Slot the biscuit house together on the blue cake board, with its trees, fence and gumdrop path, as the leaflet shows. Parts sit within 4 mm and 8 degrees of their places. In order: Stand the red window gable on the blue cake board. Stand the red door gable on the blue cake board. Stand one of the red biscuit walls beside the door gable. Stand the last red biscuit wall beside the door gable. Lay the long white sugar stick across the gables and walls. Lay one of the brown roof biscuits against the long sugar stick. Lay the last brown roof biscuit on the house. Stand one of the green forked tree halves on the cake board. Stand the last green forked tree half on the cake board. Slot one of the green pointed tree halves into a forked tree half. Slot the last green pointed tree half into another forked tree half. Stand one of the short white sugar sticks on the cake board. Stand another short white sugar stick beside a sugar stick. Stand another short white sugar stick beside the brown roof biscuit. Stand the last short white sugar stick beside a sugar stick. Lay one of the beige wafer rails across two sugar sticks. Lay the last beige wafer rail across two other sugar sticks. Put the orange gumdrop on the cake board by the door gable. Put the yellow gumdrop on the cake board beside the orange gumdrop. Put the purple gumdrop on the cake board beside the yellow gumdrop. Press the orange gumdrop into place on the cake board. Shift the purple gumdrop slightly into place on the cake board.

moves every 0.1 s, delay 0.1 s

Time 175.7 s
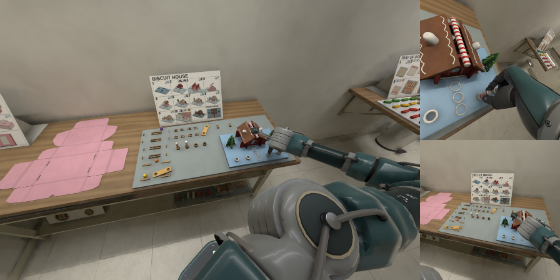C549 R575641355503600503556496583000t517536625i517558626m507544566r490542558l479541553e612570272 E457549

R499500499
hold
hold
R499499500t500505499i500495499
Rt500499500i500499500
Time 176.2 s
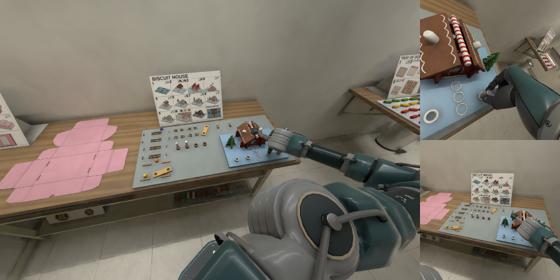C549 R575642355503600503556496583000t517536625i517558626m507544566r490542558l479541553e612571272 E457549

R499498500i500501500
Rt500498500i500501500
R499499499t500498500i500502500
Rt500498500i500503500
Rt500494499i499507499m500500502r500500502l500499502
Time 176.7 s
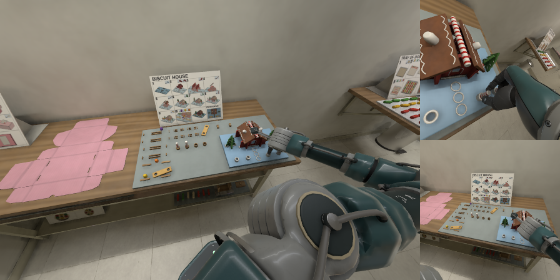C549 R575641355503600503556496583004t516533626i516560627m507544566r490542558l479541553e612571272 E457549

Rt499493499i499507499m500501504r500500504l500498503
Rt499495499m500500504l500499502
Rm500501504r500500503l500500502
Ri499500500r500500502l500500502
Rm500500502r500500502
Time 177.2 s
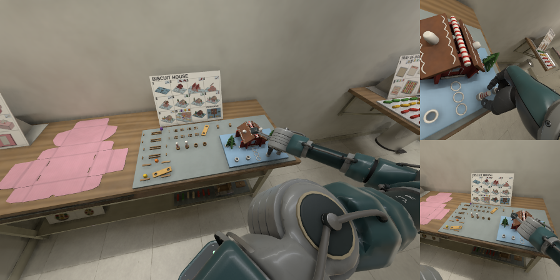C549 R575641355503600503556496583014t516527625i516567626m507545571r490542562l478540556e612570271 E457549

R499498500t500498500i500502500m499500502r500500502l500500502
R499491500t500495500i500505500
R499483500m500500502l501500502
R499476499m500499501r500499501
R497470500m500499501e501497496
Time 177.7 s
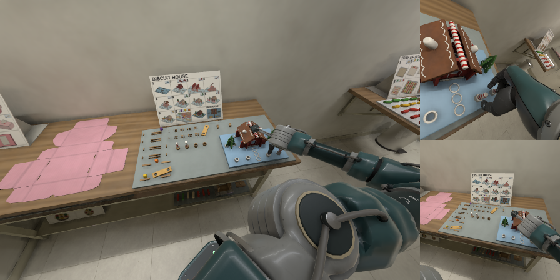C549 R575637355503600503556496583021t515522625i515572626m506545573r490541565l478540559e612570271 E457549

R489464501r500499501e500497503
R479462503e498498514
R462470506e495499532
R449481509
R441494510499500500500
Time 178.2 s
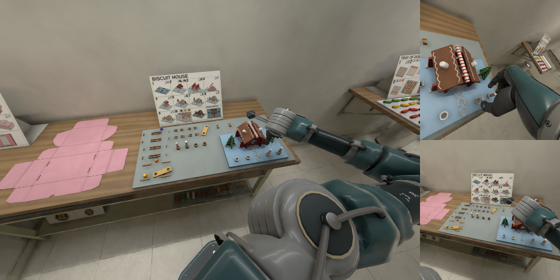C549 R562620357503600503556495583021t515522624i515572626m506544574r490540566l479540559e610568281 E457549

R439502509
R439507509
R440508509
R440508509500500501500
R441508508
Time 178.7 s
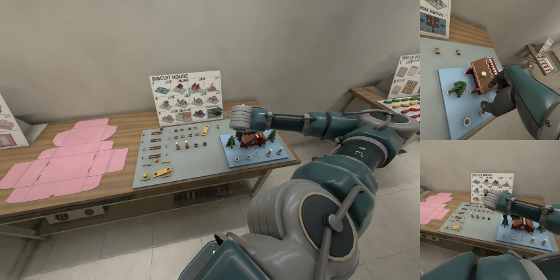C549 R536623361503600502556496583021t515522624i515572626m506544574r490540566l479540559e599562307 E457549

R441508508
R441508508
R441508508e441484540
R441507507
R441506508500500501500
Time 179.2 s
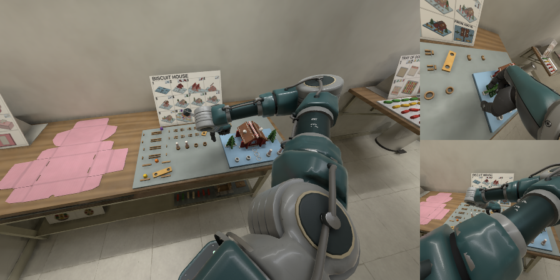C549 R504628366503600502556496583021t515522624i515572626m506544574r490540566l479540559e566552336 E457549

R442508507
R443509507
R445510507e443501512
R452512506
R462514505
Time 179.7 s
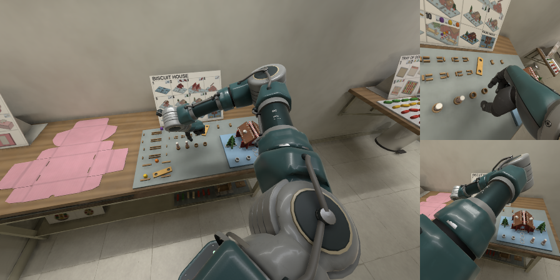C549 R478633369503600502556497583021t515522624i515572626m506544574r490540566l479540559e542552343 E457549

R476516502
R487516501
R495510499
hold
hold
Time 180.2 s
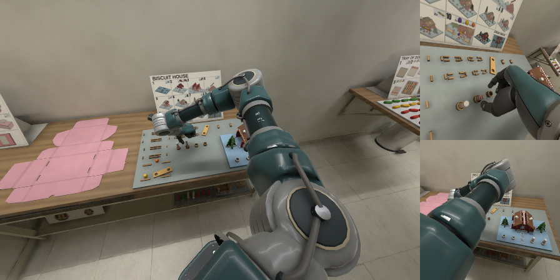C549 R469640370503600502556497583021t515522624i515572626m506544574r490540566l479540559e529556344 E457549

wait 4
R501499498
hold
hold
hold
R501504498t500504500i500495500
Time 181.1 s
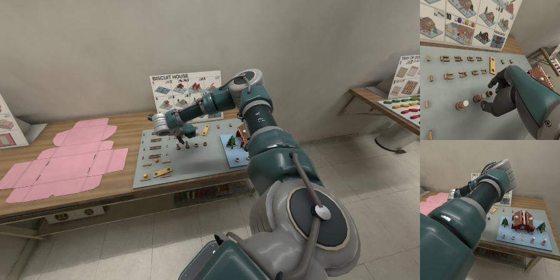C549 R470639370502600502556497583021t515522624i515572626m506544574r490540566l479540559e529556344 E457549

R501509498500500501500t500505500i500493500
R501513498t500505500i500493500
R500513499t499505500i500493500
R500509499t499504500i500493500
R500506499t500504500i501493500
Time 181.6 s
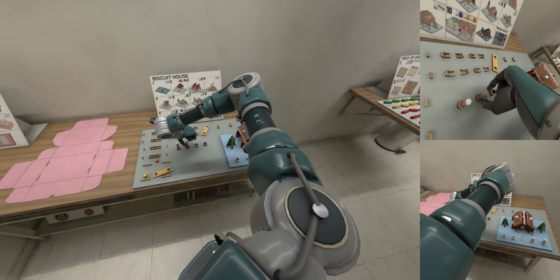C549 R470645370502600502556498583009t515529625i515562626m506544574r490540566l479540559e529559344 E457549

R500502498t500504500i501492500
Rt500505500i501493500
Rt500505500i501492499
Rt500502499i500495498
Rt501506498i501491497m500500499r500500499l500500499
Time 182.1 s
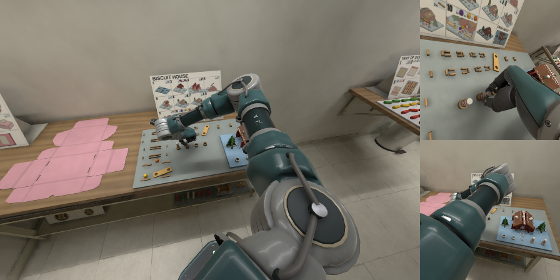C549 R470646370501600502556498583003t515532625i516555627m506544574r490540566l479540559e528559344 E457549

Rt501508497m500500497r500500497l500500497
Rt501510498
Rt501508498m500500497r500500497
Ri502491497m500500497r500500497l501501498
R500496499
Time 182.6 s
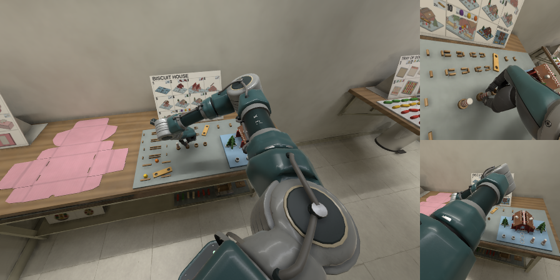C549 R470646370501600502556498583002t515532625i516555626m506544570r490540562l479540557e528559344 E457549

R500489499m500500497r500500497l500501498
R500481499e503489501
R500474498m500500497r500501498l500500498e504486500
R509474496500502500500
R524479492500505500500
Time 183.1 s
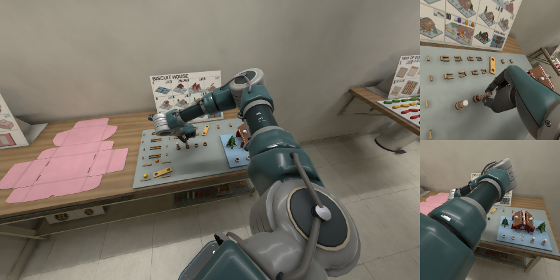C549 R471637370501600502557498582002t515532625i517554626m506544566r490541559l479541553e531555344 E457549

R539487488500508500500
R548493486500509500500e540496495
R552497485500510500500
R553499484500510499500
R553499484500510499500
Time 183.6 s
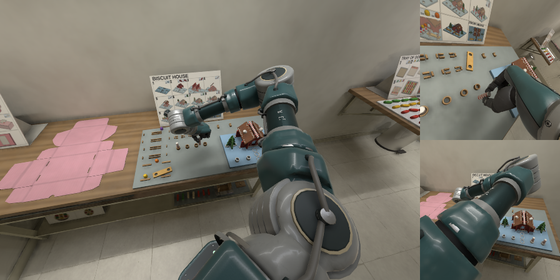C549 R494633364501600502569498573002t515532625i517554626m506544566r490541558l479541553e551553341 E457549

R553500484499510499500
R554500484499510500500
R554500484500510500500
R554500484500511500500
R553500484500511499500
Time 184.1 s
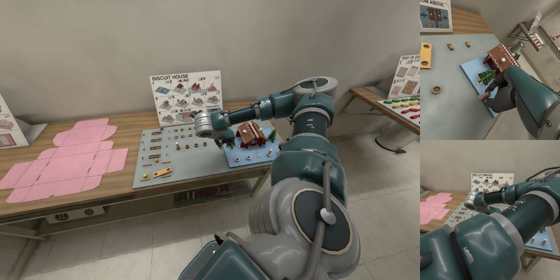C549 R518633357501600501579498561002t515532625i517554626m506544566r490541558l479541553e571556334 E457549

R552499484500510499500t502508498i500492498r499501499
R550499485500509499500
R545500486500508500500
R538502488500507500500
R529504491500506500500
